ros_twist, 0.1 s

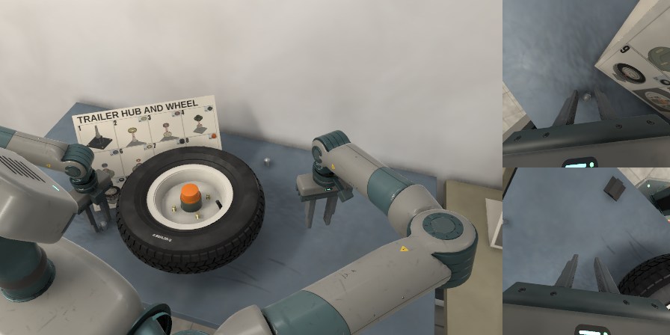R 635 -221 157, -1 0 -100, -67 75 0, 39. L 413 368 24, -1 1 -100, 100 -6 -1, 40. Base. Camera -66 -404 1086, 61 33 -72, 49 -87 1

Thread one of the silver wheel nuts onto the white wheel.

right_twist: {linear: {x: 0.000, y: 0.000, z: 0.000}, angular: {x: 0.00, y: 0.00, z: 0.00}}
right_gripper: {position: 0.039}
left_twist: {linear: {x: -0.002, y: -0.004, z: -0.001}, angular: {x: 0.00, y: 0.00, z: 0.00}}
left_gripper: {position: 0.000}
cmd_vel: {linear: {x: 0.000, y: 0.000}, angular: {z: 0.00}}
